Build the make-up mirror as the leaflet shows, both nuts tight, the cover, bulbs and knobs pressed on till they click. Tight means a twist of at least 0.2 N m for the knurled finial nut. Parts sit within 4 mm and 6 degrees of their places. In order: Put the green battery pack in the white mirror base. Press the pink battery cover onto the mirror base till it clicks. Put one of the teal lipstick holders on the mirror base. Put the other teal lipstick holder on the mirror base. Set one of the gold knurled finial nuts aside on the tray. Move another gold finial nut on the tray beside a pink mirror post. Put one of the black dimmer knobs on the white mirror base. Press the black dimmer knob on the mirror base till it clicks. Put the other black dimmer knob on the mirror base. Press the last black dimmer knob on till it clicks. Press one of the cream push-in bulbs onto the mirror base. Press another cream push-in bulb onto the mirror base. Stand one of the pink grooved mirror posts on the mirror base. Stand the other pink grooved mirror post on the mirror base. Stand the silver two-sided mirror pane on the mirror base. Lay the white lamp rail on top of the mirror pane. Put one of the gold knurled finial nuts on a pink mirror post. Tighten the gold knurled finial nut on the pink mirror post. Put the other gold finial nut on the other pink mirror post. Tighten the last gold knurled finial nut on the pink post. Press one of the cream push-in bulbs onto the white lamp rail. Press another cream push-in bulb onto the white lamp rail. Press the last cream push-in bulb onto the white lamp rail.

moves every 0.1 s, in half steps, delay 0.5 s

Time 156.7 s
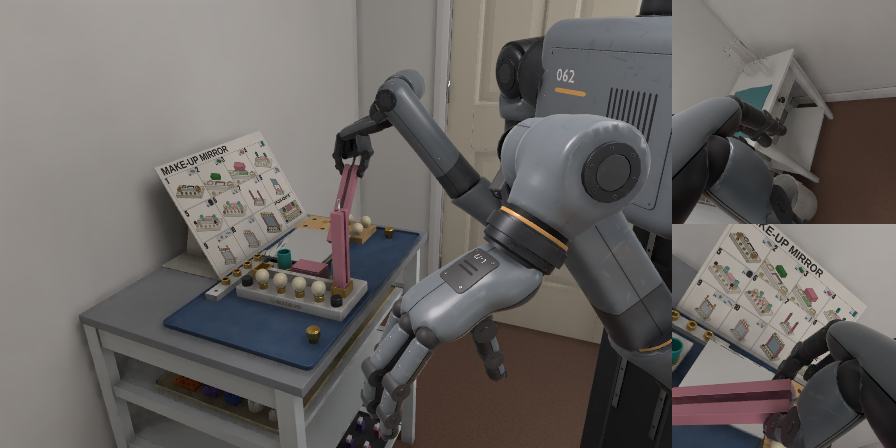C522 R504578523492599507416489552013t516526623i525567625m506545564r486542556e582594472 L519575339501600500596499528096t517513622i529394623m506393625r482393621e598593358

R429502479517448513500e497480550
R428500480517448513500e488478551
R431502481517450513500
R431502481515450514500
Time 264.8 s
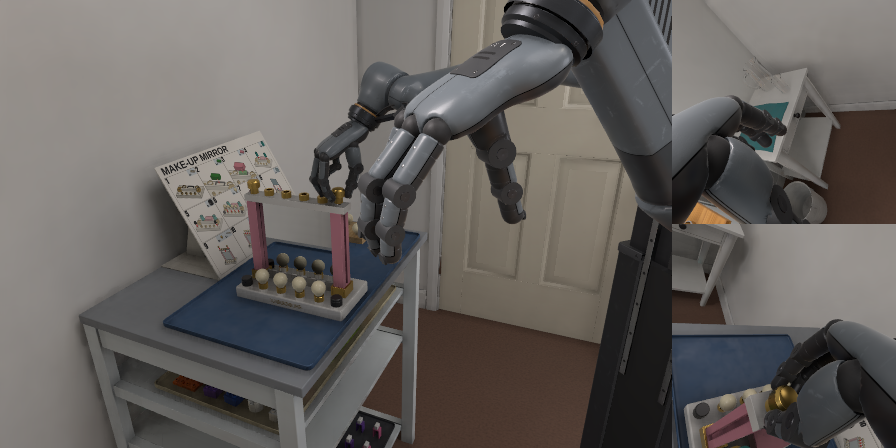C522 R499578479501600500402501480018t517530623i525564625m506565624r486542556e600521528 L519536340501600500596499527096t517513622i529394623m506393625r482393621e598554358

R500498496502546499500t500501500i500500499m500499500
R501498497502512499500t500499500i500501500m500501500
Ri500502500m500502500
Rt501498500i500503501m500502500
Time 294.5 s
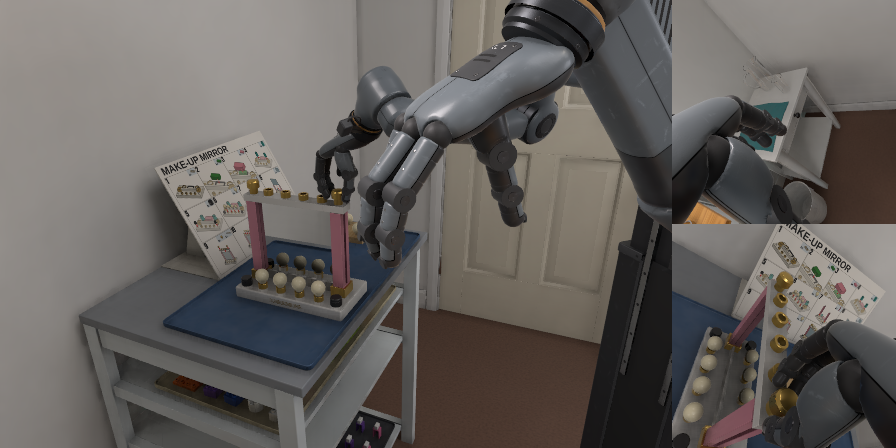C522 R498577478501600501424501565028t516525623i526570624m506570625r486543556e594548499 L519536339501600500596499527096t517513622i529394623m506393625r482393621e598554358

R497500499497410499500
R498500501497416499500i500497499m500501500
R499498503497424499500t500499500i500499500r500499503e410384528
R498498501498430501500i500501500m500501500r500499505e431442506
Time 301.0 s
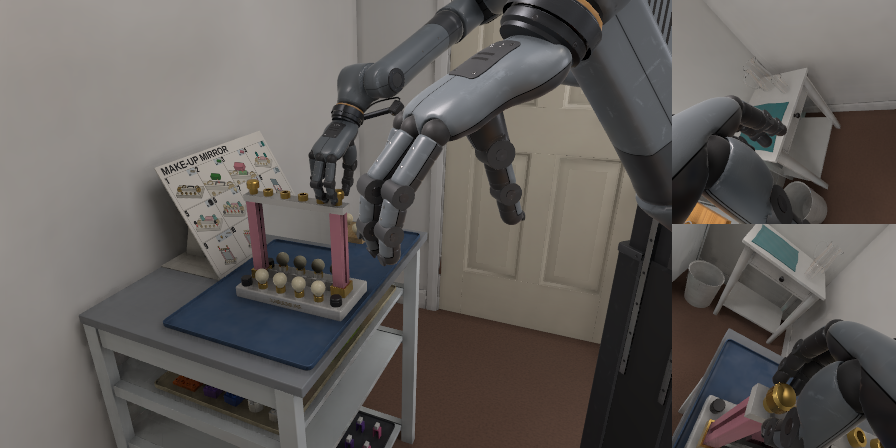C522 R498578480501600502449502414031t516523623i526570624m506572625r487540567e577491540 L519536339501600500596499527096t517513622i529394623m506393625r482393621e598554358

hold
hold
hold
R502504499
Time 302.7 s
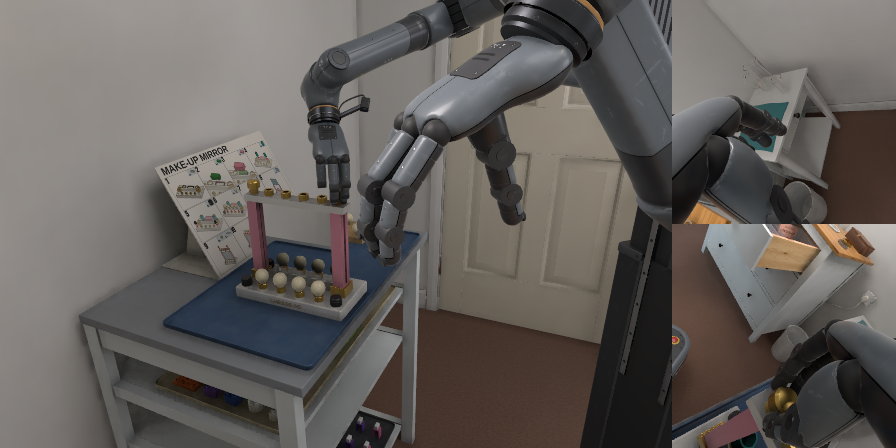C522 R499578479501600500510500400021t517527623i525563625m506565624r487540567e567498538 L519536339501600500596499527096t517513622i529394623m506393625r482393621e598554358

R501502502500562500500t504529488i499485495m500484493r500500497
R499502503500566500500t507533485i499484493m500482491r500500497
R497502502500566500500t510536483i499483493m500480490r500500497
R497502502500560500500t511537483
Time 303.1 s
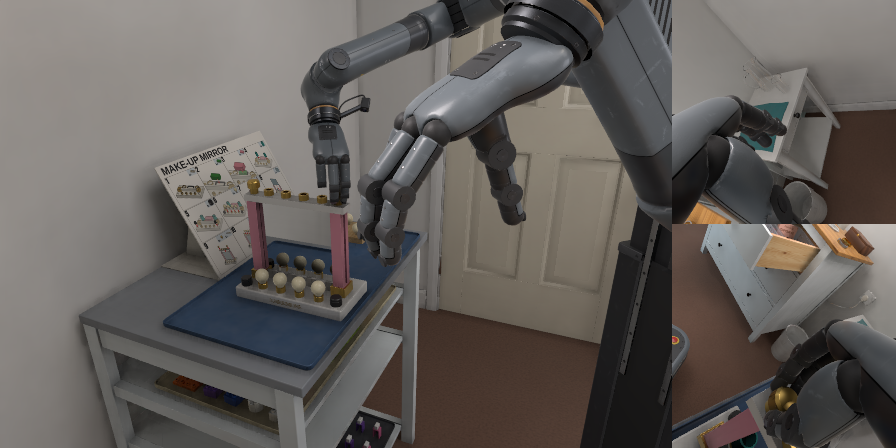C522 R499579479501600500509500400016t517530623i525562624m506563624r487540564e567498538 L519536339501600500596499527096t517513622i529394623m506393625r482393621e598554358

R496502500498538501500t512537482r500501498
R497502502r500501498
hold
hold
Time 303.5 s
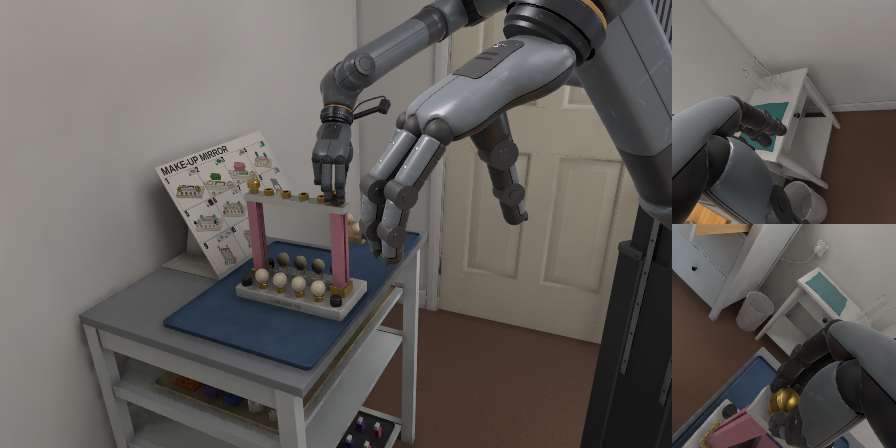C522 R499579479501600501466501406015t512531622i525561624m506563624r487540561e574492540 L520536339501600500596499527096t517513622i529394623m506393625r482393621e598554358

Rt511528489i499487495m500484492r500501499
Rt504510498i500496499m500494498r500501500
Rt500499500i500501500m500501500r500500501
Rt500499500i500501500r500499501
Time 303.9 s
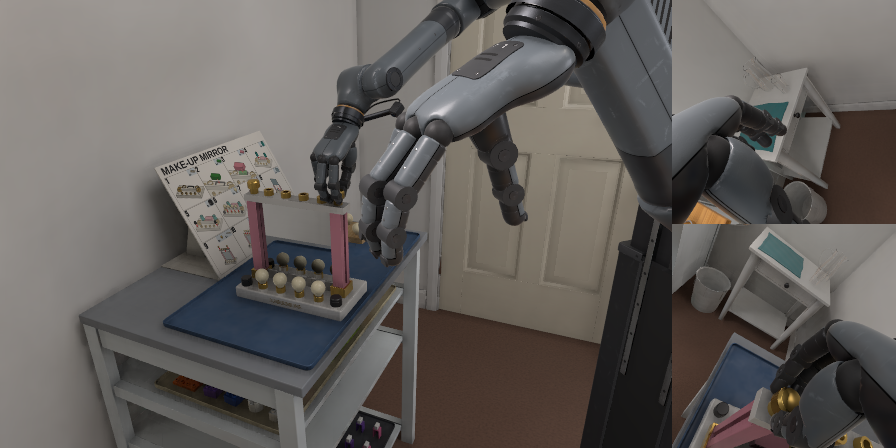C522 R499579479501600500441500419014t511531622i525560624m506563624r487541558e578489541 L519536339501600500596499527096t517513622i529394623m506393625r482393621e598554358

Rt501499500i500502500m500501500
Rt501499500i500502500m500502500
Rt501498500i500503500m500503500
Rt500497500m500502500
R500500500t501496500i500503500m500502500r500500501
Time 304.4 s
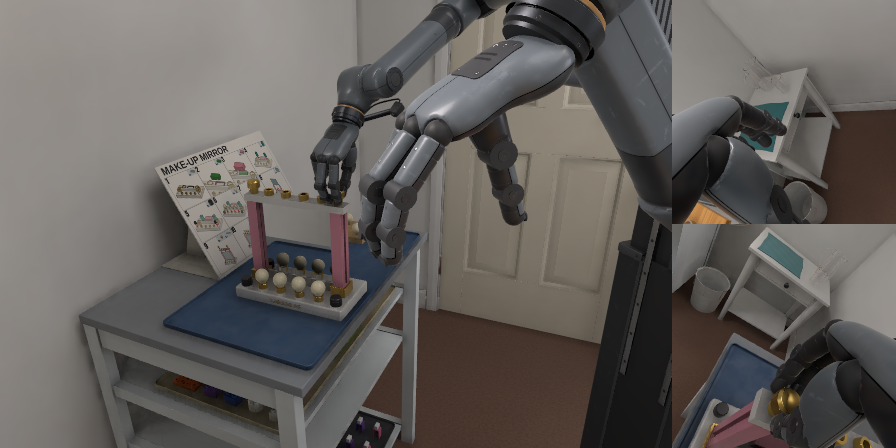C522 R499579479501600500441500419018t510529623i525561624m506565625r487542557e578489541 L519536339501600500596499527096t517513622i529394623m506393625r482393621e598554358

R502494499t503495500i501507500m500504500r500499504
R502488499t504497501i501507500r500499505e498486501
Rt504498501i500503501r500499506
Rr500500505
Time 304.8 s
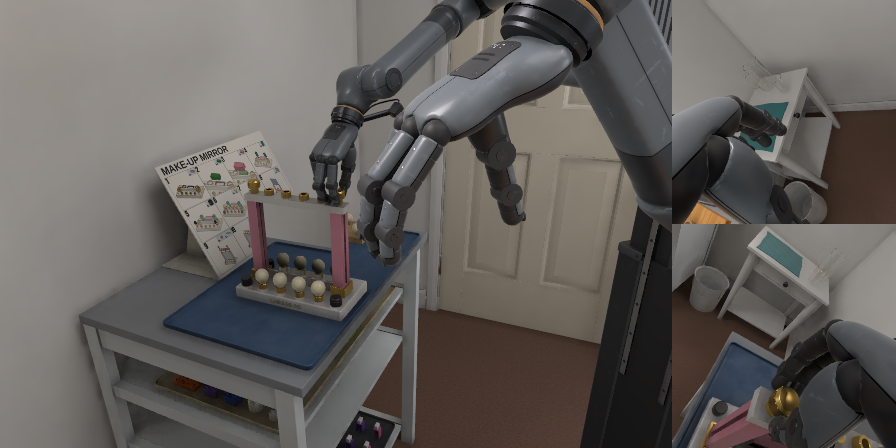C522 R499579479501600500441500420024t511526623i525566624m506568625r487541558e578489541 L519536339501600500596499527096t517513622i529394623m506393625r482393621e598554358

Ri500499500
Rr500500502
hold
hold
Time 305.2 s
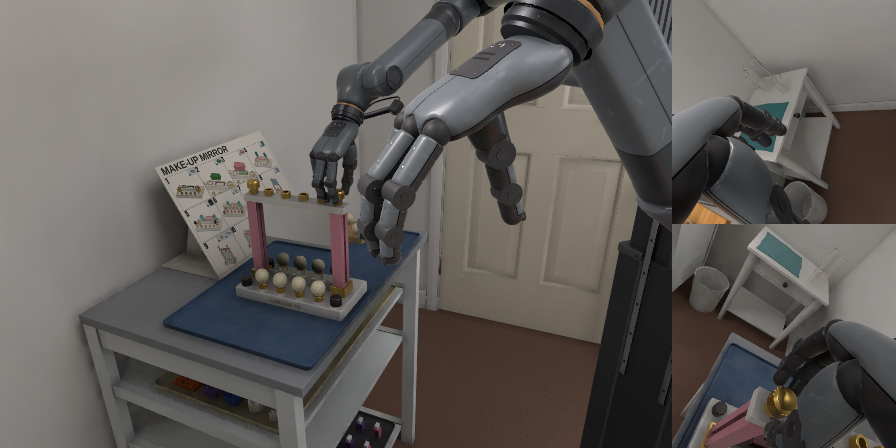C522 R499577479501600500441500420033t514522623i526572624m506571625r487540562e578488541 L519536339501600500596499527096t517513622i529394623m506393625r482393621e598554358

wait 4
R500496500
R500486500
R501474502t501498500i500503500m500503500
R502460515500502500500t501496500i500505500m500505500
R506458534500504500500m500504500
R511492561502508499500e556520500
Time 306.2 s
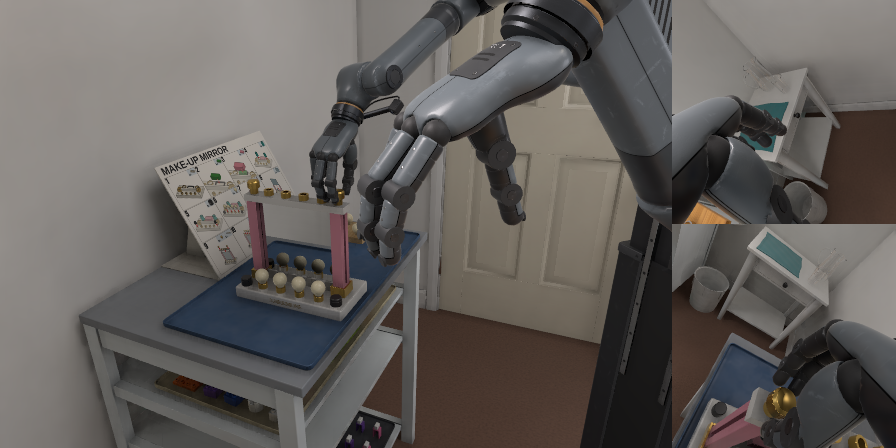C522 R499577479501600500441501420033t516521624i526571624m506571625r487540566e578487541 L519536339501600500596499527096t517513622i529394623m506393625r482393621e598554358

R515532584502510499500e558540496
R514552594500512500500
R514558594500512500500
R513558592500512500500
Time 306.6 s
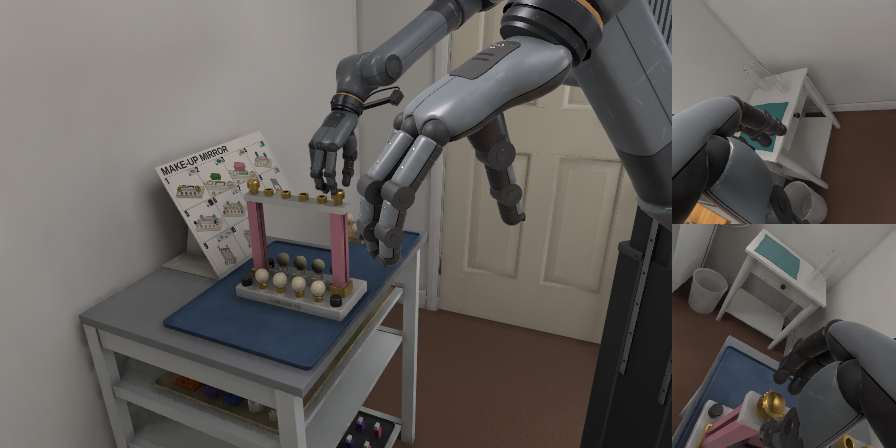C522 R499572481501600500440500420038t517520624i526574624m506574625r487540566e581485541 L519536339501600500596499527096t517513622i529394623m506393625r482393621e598554358

R513556592502512499500
R514556591502512499500
R516556590500512500500
R515556593500512500500
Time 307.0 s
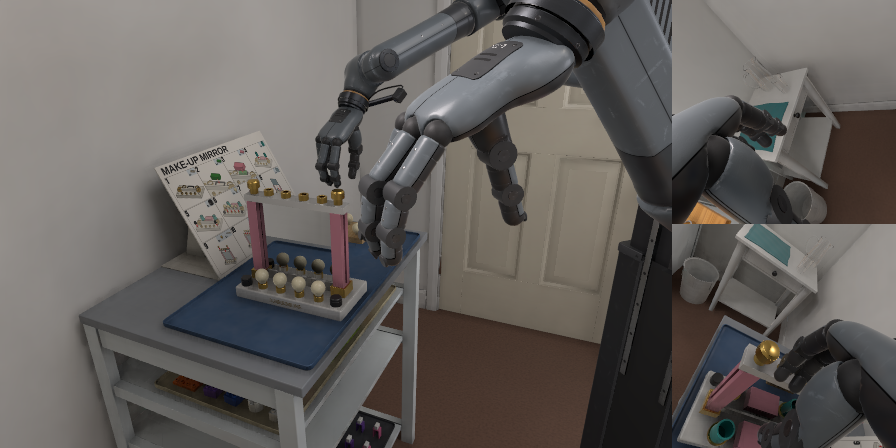C522 R502576497501600500434501424042t517518624i526576624m506576625r487540566e592491540 L519536339501600500596499527096t517513622i529394623m506393625r482393621e598554358

R514556594503512501500e497536490
R513556592503512501500e489536490
R513556592502510499500
R514556591502512499500
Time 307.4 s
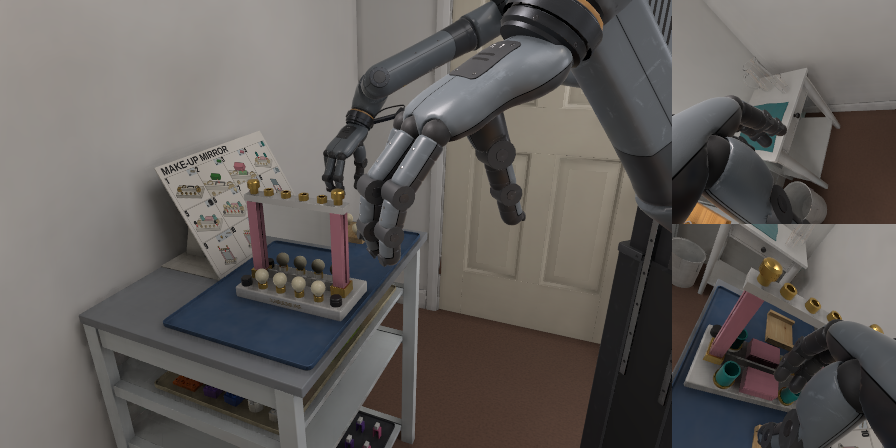C522 R505588517501600500428501431042t517518624i526576624m506576625r487540566e597498539 L519536339501600500596499527096t517513622i529394623m506393625r482393621e598554358

R514556587503512501500
R512558567501508502500
R508556544502506499500
R503546521
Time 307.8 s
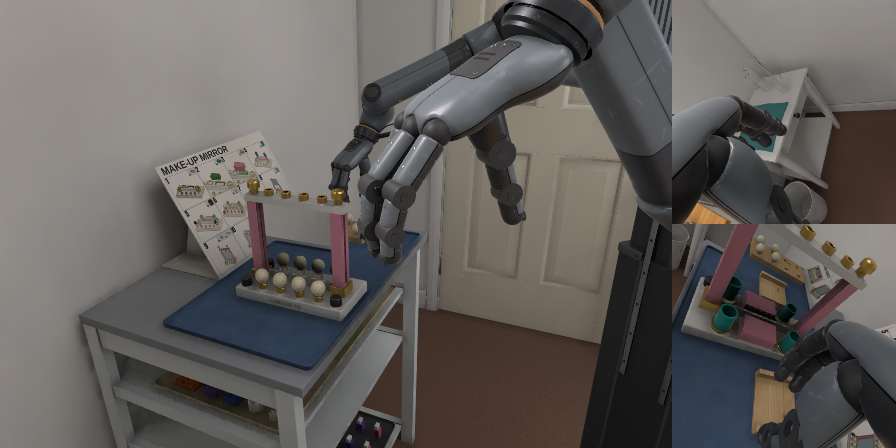C522 R508601538501600500422501437042t517518624i526576624m506576625r487540566e597507536 L519536340501600500596499527096t517513622i529394623m506393625r482393621e598554358

R500532507
R501516502
hold
hold
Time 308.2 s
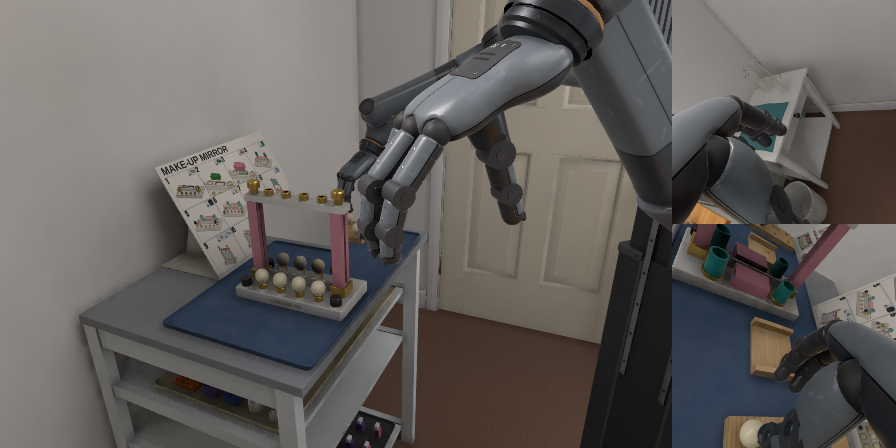C522 R511614556500600499418500443042t517518624i526576624m506576625r487540566e590518532 L519536340501600500596499527096t517513622i529394623m506393625r482393621e598554358

hold
R500508500
R499518498
R499528498
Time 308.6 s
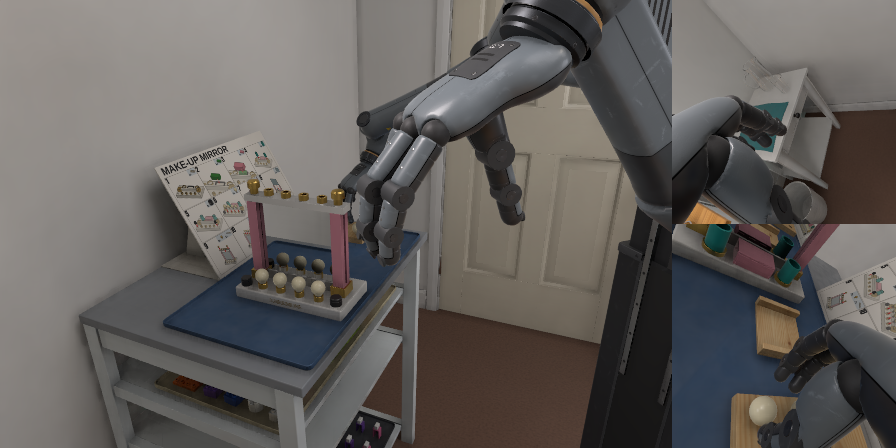C522 R511622559501600500417501444042t517518624i526576624m506576625r487540566e585523529 L519536339501600500596499527096t517513622i529394623m506393625r482393621e598554358

R500532500t500504500i500498500m500497500
R500526500t500510500i499492500m500491500
R500520500t500513500i499489500m500488500
Ri499489500m500489500
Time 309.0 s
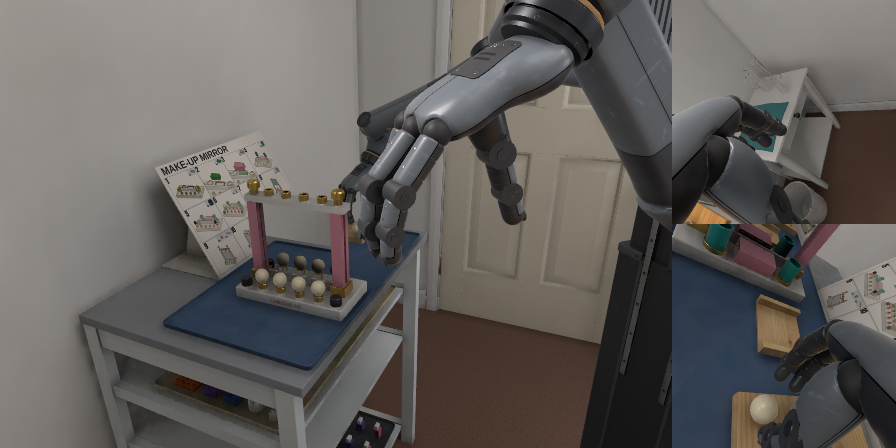C522 R511622559501600501417501444042t517518624i526576624m506576625r487540566e585523529 L519536339501600500596499527096t517513622i529394623m506393625r482393621e598554358

R500502500t500504499i500498500m500497499
R502502499500500500500t502519494i499493498m500493496r500501498
Rt504534485i499486494m500486492r500500497
R500500500t505539481i499481493m500482491
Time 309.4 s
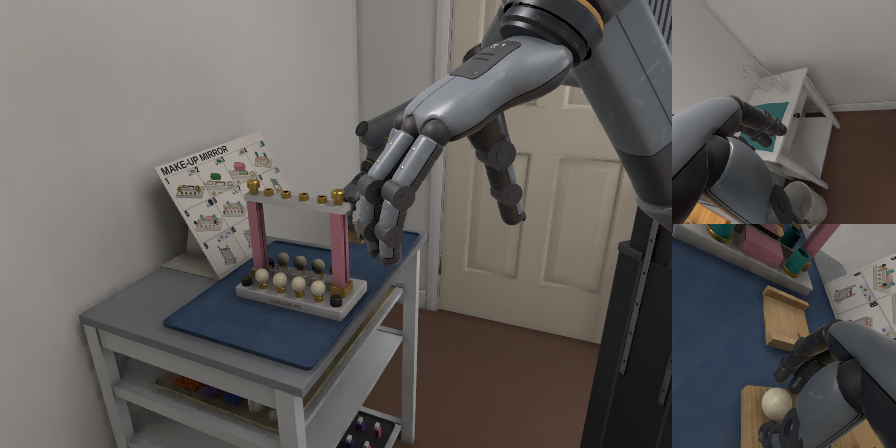C522 R511628558501600500417501444035t517521624i526573624m506573625r487540566e580527526 L519536339501600500596499527096t517513622i529394623m506393625r482393621e598554358

Rt505537482r500500497
R500498500t505537482i498479493m500480491r500500497
R500488500r500500497
R498472501r500500497
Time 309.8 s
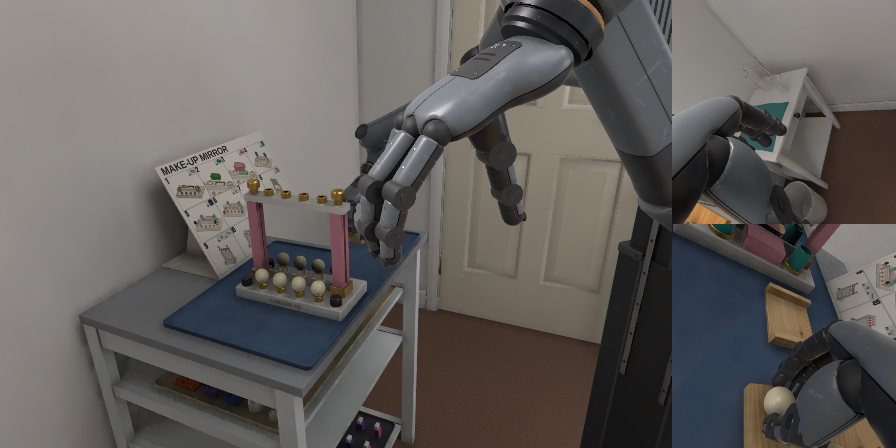C522 R511630558501600500417501444022t517528624i525567625m506566625r487540566e578528525 L519536339501600500596499527096t517513622i529394623m506393625r482393621e598554358

R495452496500498500500e533468525
R490436487500496500500r500501497e538458529
R475430466498488501500e529456525
R460430447498480501500
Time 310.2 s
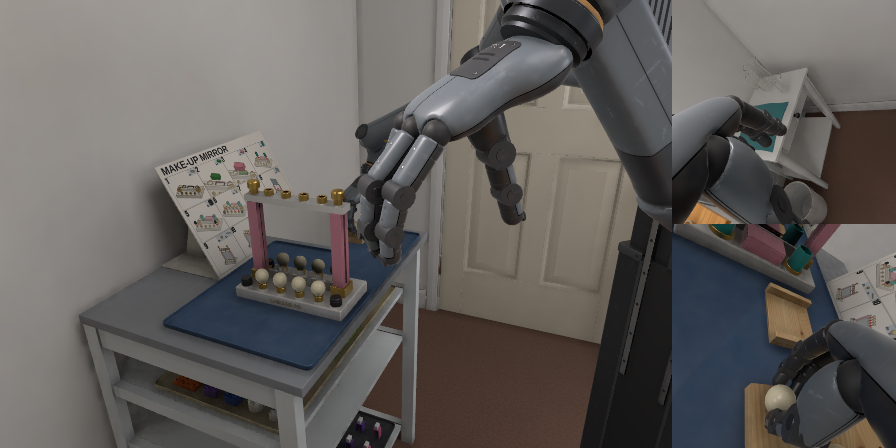C522 R511629558501600500417501444019t516531623i525568624m506566624r487540562e580527526 L519536339501600500596499527096t517513622i529394623m506393625r482393621e598554358

R448434435500476500500t506536483r500501499
R445440430500474500500
R444442429499474498500
R444442429499474498500
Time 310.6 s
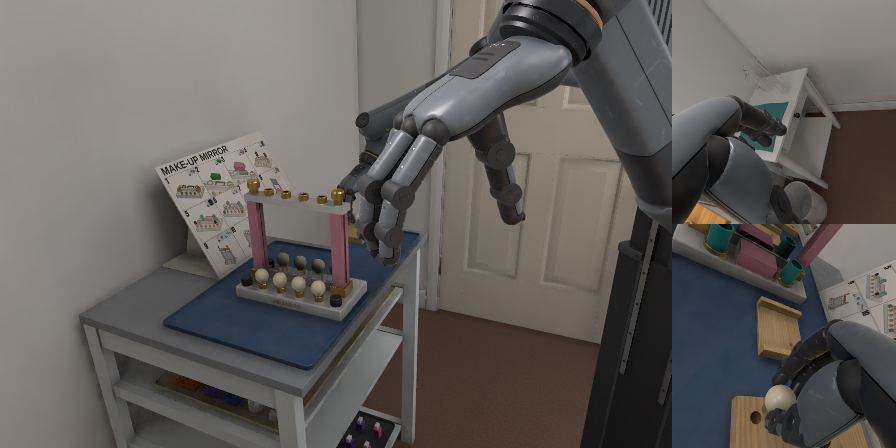C522 R510620557501600501418501443019t516531623i525567624m506566624r487541559e586522530 L519536340501600500596499527096t517513622i529394623m506393625r482393621e598554358

R444442429498474501500
R444442429498474501500t506535484m500481492r500501499e456482505
R444442429500474500500
R444442429500474500500
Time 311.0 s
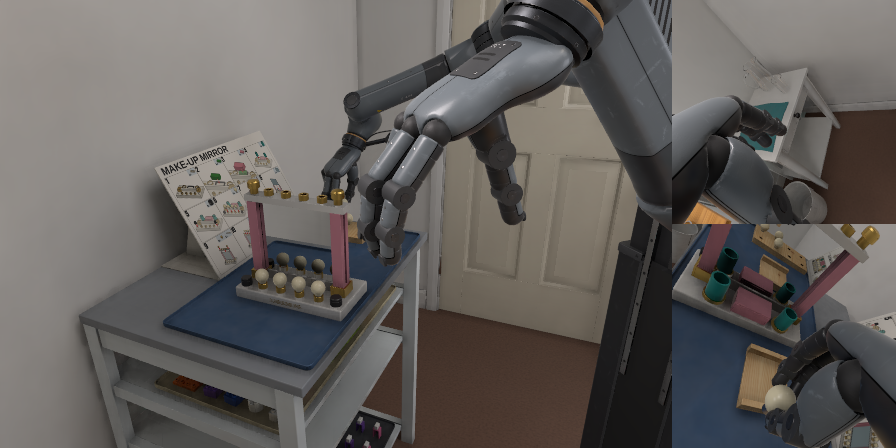C522 R500605544501600501429501430019t516531623i525567624m506566624r487542557e586514534 L519536339501600500596499527096t517513622i529394623m506393625r482393621e598554358

R444442429500474500500
R444442429500474500500
R445442430500476500500t505534484i498480493m500482492
R447444434498476501500
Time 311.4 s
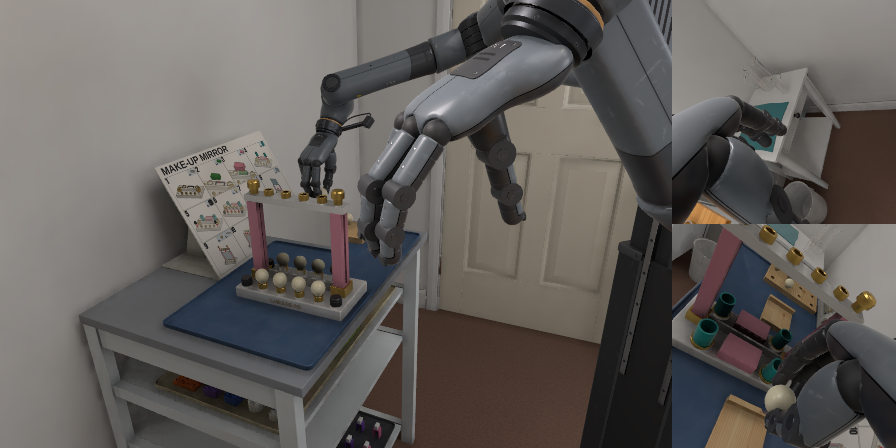C522 R487593528501600501444501417019t516531623i525567624m506566624r486542557e577510536 L519536339501600500596499527096t517513622i529394623m506393625r482393621e598554358

R454452441497478499500
R462462451499482498500
R474484469500488500500
R485504483
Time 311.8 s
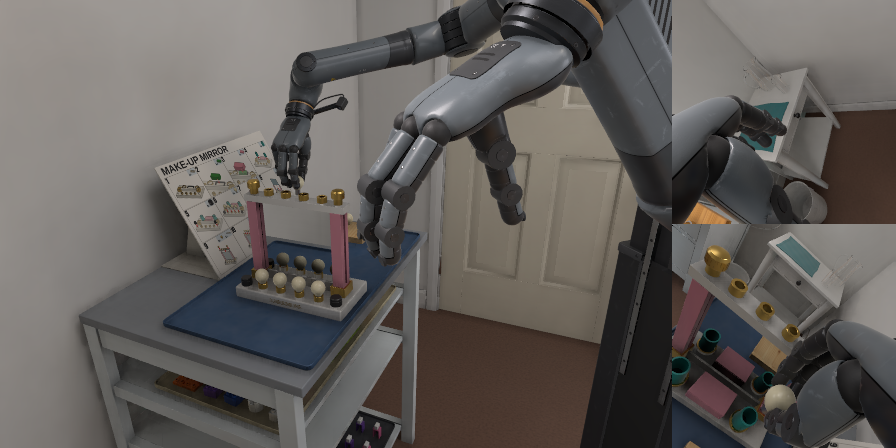C522 R475580513501600501462502408019t517531623i525567624m506566624r486543556e565508534 L519536339501600500596499527096t517513622i529394623m506393625r482393621e598554358

R496510493
hold
hold
R500498500500498500500
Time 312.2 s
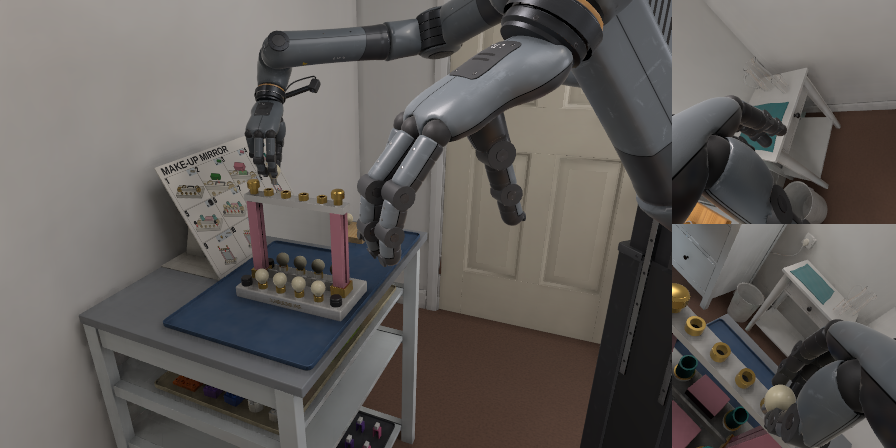C522 R464569500501600501478501403019t517531623i525567624m506566624r486543556e552508530 L519536339501600500596499527096t517513622i529394623m506393625r482393621e598554358

hold
hold
R498508501499500498500
R498516501498500497500
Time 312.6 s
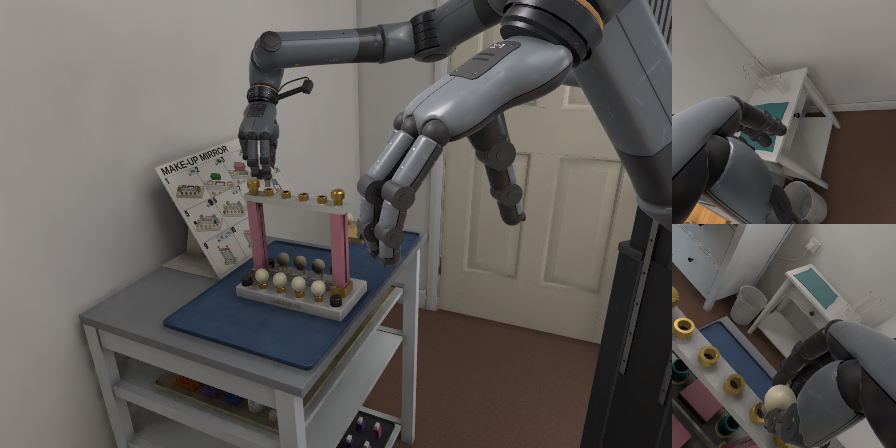C522 R462570497501600501480501402019t517531623i525567624m506566624r486543556e550510528 L519536339501600500596499527096t517513622i529394623m506393625r482393621e598554358

R498518501498500497500
R498516501
R500510500
hold
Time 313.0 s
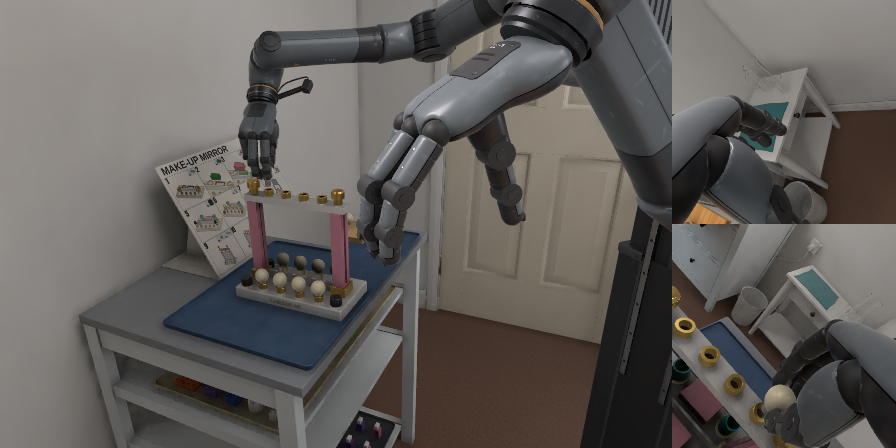C522 R462570497501600501481501402019t517531623i525567624m506566624r486543556e550510528 L519536339501600500596499527096t517513622i529394623m506393625r482393621e598554358

hold
R500508500
R500516500
R500518500
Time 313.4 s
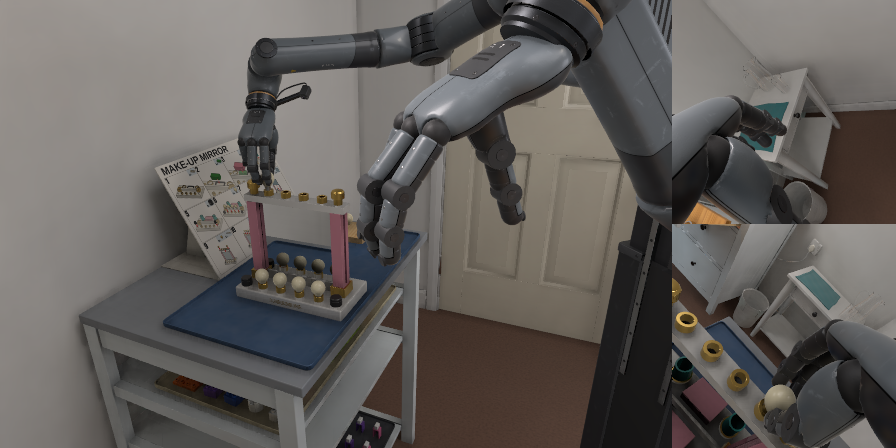C522 R462574498504600500481500402019t517531623i525567624m506566624r486543556e548511526 L519536339501600500596499527096t517513622i529394623m506393625r482393621e598554358

R503526501
R501526502
R501522502t505537483m500481492
R500514500
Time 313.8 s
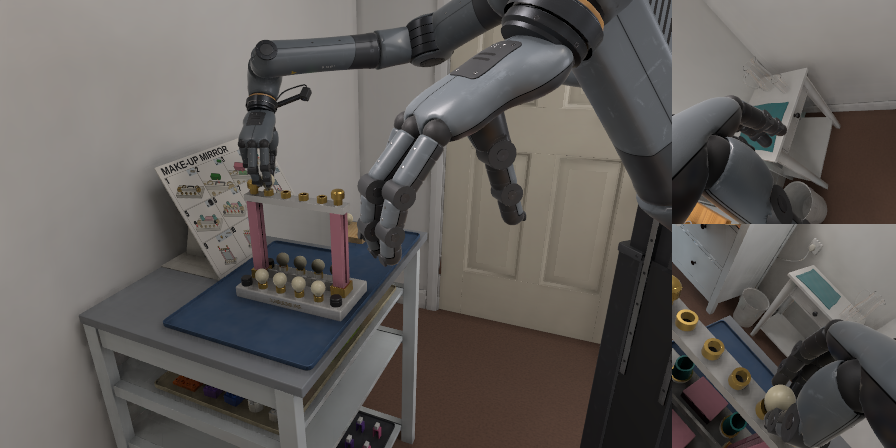C522 R462575498503600500481500402019t517531623i525567624m506566624r486543556e548512526 L519536339501600500596499527096t517513622i529394623m506393625r482393621e598554358

R500506500t505538482m500480491
R501498502
R501494502
R500492500
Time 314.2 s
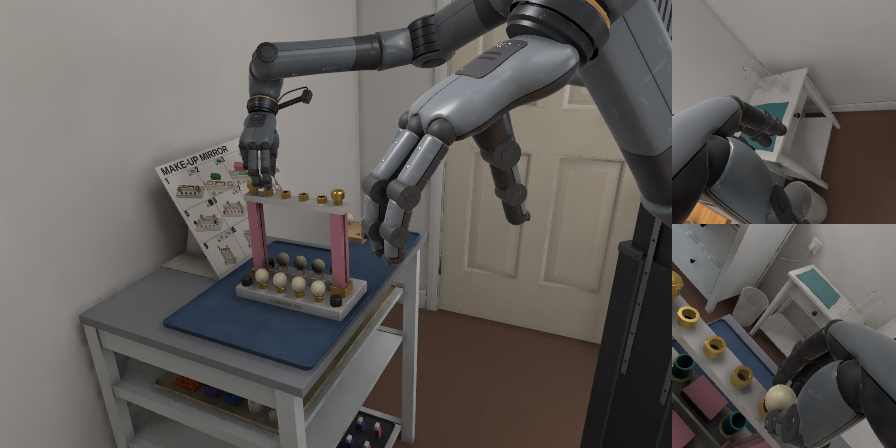C522 R462576498502600500481500402020t517530623i525567624m506566624r486543556e548512525 L520536339501600500596500527096t517513622i529394623m506393625r482393621e598554358

hold
hold
R499496498t502520493i499490497m500490496
Rt500499500i500499500m500499500
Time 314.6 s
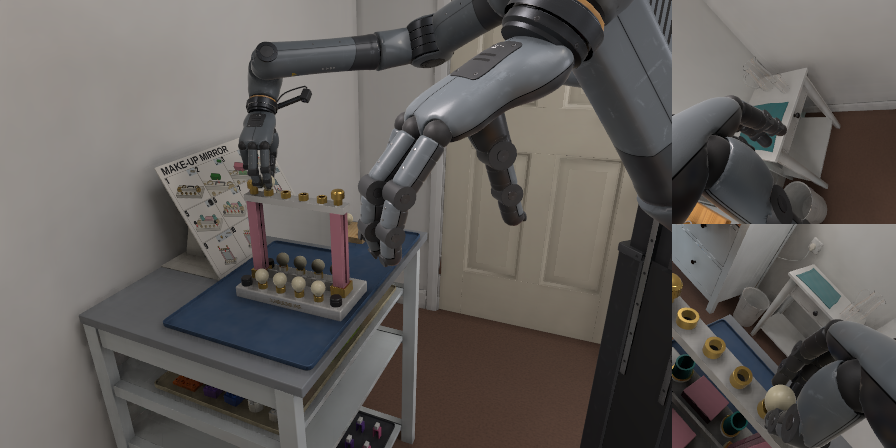C522 R462575498503600500481501402019t517531623i525567624m506566624r486543556e548512526 L519536339501600500596499527096t517513622i529394623m506393625r482393621e598554358

R500498500i500501500m500501500
Rt500499500i500502500m500501500
Rt500499500i500502500m500502500
R502500499t500498500i500502500m500503500
R502490499t500491500i501506500m500507500r500498504e501488506
R503476501t500495500i500503500m500503500r500499505
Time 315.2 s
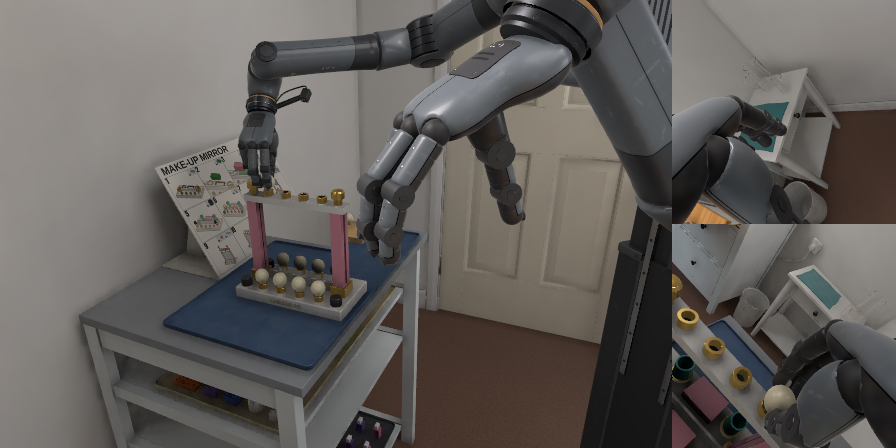C522 R462575498503600500481500402021t517529623i525568624m506566625r486543556e548512526 L519536339501600500596499527096t517513622i529394623m506393625r482393621e598554358

R506460510500504500500t500492500i501507500m500506500r500499505
R513454522500510500500i500504500m500503500r500499506
R527480546500522500500i500501500
R539514570500532500500r500499504
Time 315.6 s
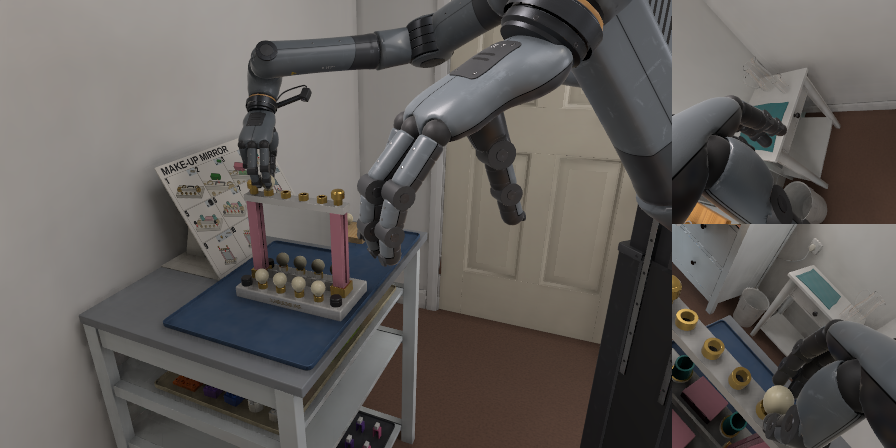C522 R462574498503600500481500402030t517525623i526572625m506571625r486542557e548511526 L519536339501600500596499527096t517513622i529394623m506393625r482393621e598554358

R545534580500534500500
R544542583500536500500
R544544583501536502500r500500501
R545544580503536501500e559494514
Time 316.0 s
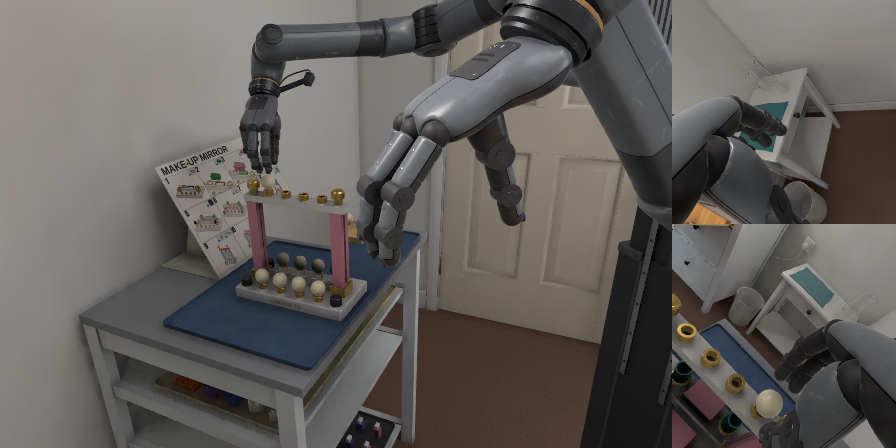C522 R465567503503600500472501404042t517518623i526578625m506576625r487541564e554506531 L519536339501600500596499527096t517513622i529394623m506393625r482393621e598554358

R545544580502536499500e552496509
R543544581500536500500e547504505
R545546580501536502500
R545546580503536501500
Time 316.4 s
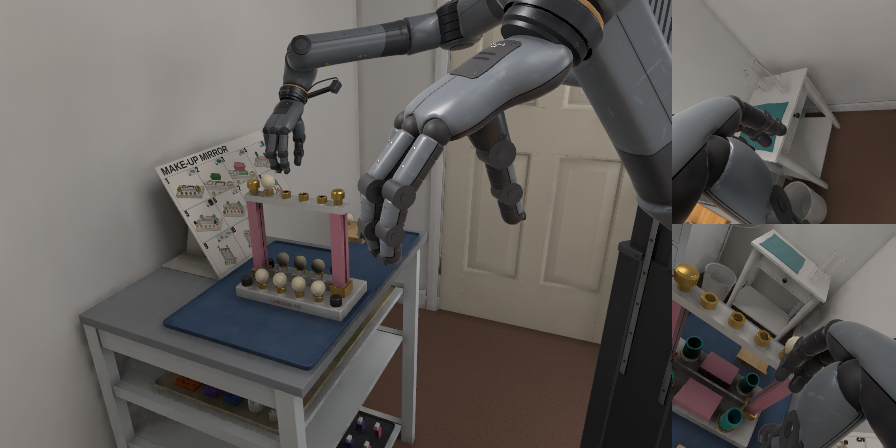C522 R474574519503600499450501414042t517517623i526576625m506576625r487540566e565505535 L519536340501600500596499527096t517513622i529394623m506393625r482393621e598554358

R542546580503534501500
R543550577501534502500
R539560570501532502500
R534570561502528499500
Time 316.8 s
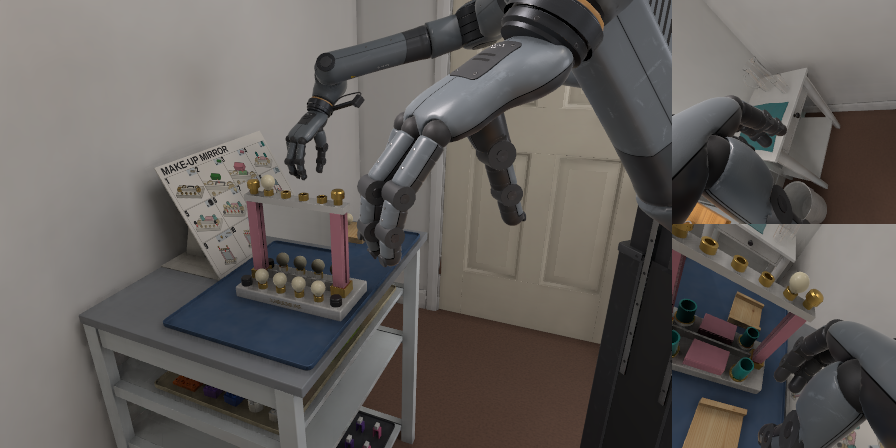C522 R484584537502600499428501431042t517517623i526576625m506576625r487540567e577505537 L519536339501600500596499527096t517513622i529394623m506393625r482393621e598554358

R527580549502522499500
R519584535501516502500e475544478
R510578522501510502500
R504564511503506501500
